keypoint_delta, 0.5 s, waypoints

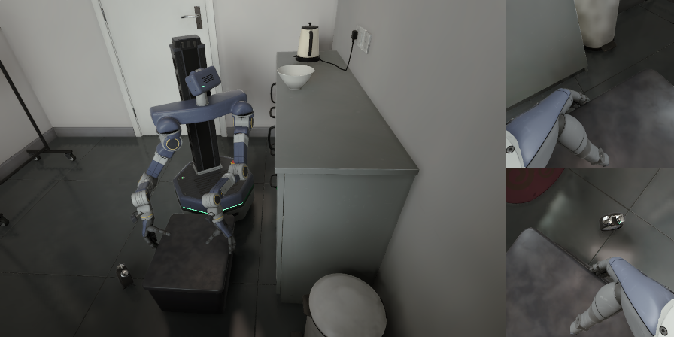R -487 1061 875, 71 66 -24, -69 71 -13, 96, tips 15 -12 123, 21 102 125, 4 103 126, -12 107 122, -28 104 102. L -203 1079 847, -39 87 -30, -92 -34 20, 96, tips 15 12 123, 21 -106 124, 4 -106 125, -12 -107 121, -28 -104 102. Camera 1353, -2 59 81, 100 4 0

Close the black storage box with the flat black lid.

R489519508498495502517489500t500500500i500488502m500486502r500500500 L531522511480469505451492492t500500501i500514503m500515501r500500500l500500500
